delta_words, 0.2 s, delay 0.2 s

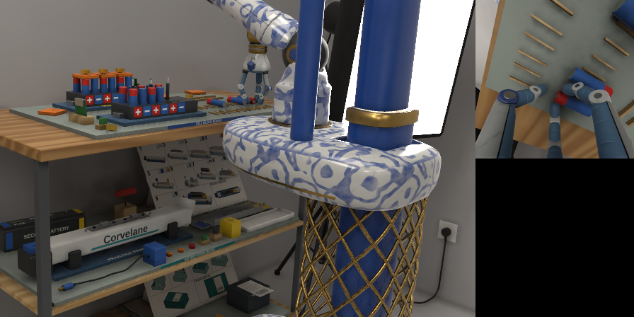R 72 295 1978, 0 100 -1, -72 1 69, 30, tips 0 -23 146, 20 12 146, -20 11 146. Base. Camera 1186, 1 24 97, 100 -5 0

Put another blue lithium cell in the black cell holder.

R left 1 down 2 away 1 tipaway 0 close 9t500504500i497499500m503499500 B500500500
